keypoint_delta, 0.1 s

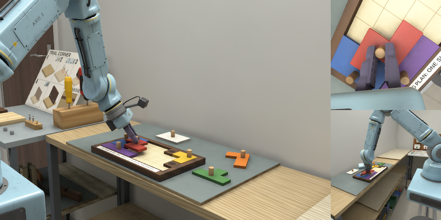R -91 355 1094, 55 84 -2, -4 0 -100, 13. Base. Camera 413, 0 23 97, 100 -1 0

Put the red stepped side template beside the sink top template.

R500505501499500495500500504
